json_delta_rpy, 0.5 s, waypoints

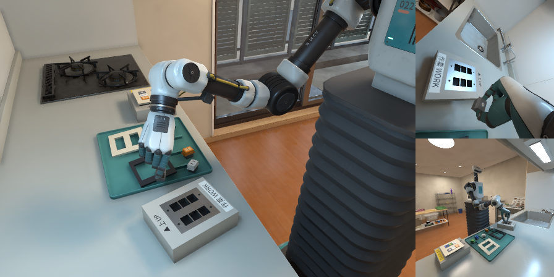R 572 -208 118, 18 -10 -98, 48 88 0, 13, tips 15 27 124, 15 65 125, 7 45 63, -10 43 56, -22 42 51. Base. Camera 768 357 616, -42 -71 -57, -86 51 0

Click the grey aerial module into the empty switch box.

{"arm": {"position": {"x": -32.6, "y": 43.4, "z": -3.2}, "rotation": {"roll": 0.1, "pitch": 0.1, "yaw": 21.6}, "grip": 0.00, "thumb": {"thumb_x": 0.0, "thumb_y": 2.6, "thumb_z": -1.0}, "index": {"index_x": 0.2, "index_y": -2.7, "index_z": -0.8}, "middle": {"middle_x": 0.0, "middle_y": -1.5, "middle_z": 6.6}, "ring": {"ring_x": 0.1, "ring_y": -1.9, "ring_z": 5.0}, "little": {"little_x": 1.0, "little_y": -1.9, "little_z": 4.9}}, "base": {"forward": 0.1, "left": 0.1, "turn_left": 0.0}}
